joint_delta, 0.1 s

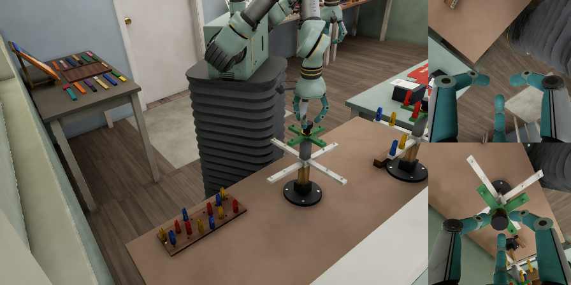R joints 142 -16 143 126 40 50 14, 375 -311 317, 0 0 -100, 10 99 0, 44, tips 0 -30 146, 29 11 146, -23 18 146. L joints 124 44 -96 127 -95 109 -88, 350 178 414, 0 0 -100, -70 -71 0, 38, tips 0 27 132, 23 -13 132, -23 -13 132. Torso joints 414. Base. Camera 528 -1191 829, -41 72 -55, 90 43 -10

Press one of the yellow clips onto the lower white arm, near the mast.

R524503505492455511534508t500496500i502505500m494500500 L500500500500500500500499t500501500i500500500m500500500 B500500500
